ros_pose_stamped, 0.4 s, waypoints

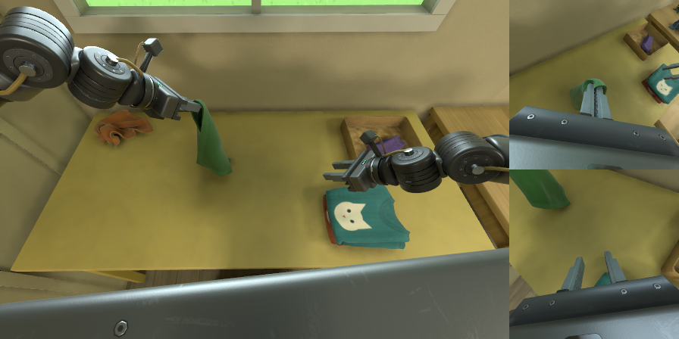R 428 -263 986, 50 45 -74, 67 -74 0, 38. L 556 101 1144, 45 -54 -71, -77 -64 0, 3. Base. Head -6 57. Camera 119 -7 1513, 54 -5 -84, -10 -100 0
right_pose: {position: {x: 0.4277, y: -0.2630, z: 0.9863}, orientation: {x: -0.871, y: -0.335, z: -0.336, w: 0.128}}
right_gripper: {position: 0.0381}
left_pose: {position: {x: 0.5564, y: 0.1011, z: 1.1435}, orientation: {x: 0.836, y: -0.393, z: 0.346, w: 0.163}}
left_gripper: {position: 0.0029}
base: {forward: 0.0000, left: 0.0000, turn_left: 0.000}
head: {pan: -0.100, tilt: 1.001}

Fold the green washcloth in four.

right_pose: {position: {x: 0.4273, y: -0.2631, z: 1.0263}, orientation: {x: -0.871, y: -0.335, z: -0.335, w: 0.127}}
left_pose: {position: {x: 0.5562, y: 0.1008, z: 1.1835}, orientation: {x: 0.836, y: -0.394, z: 0.346, w: 0.163}}
left_gripper: {position: 0.0018}
head: {pan: -0.098, tilt: 1.000}
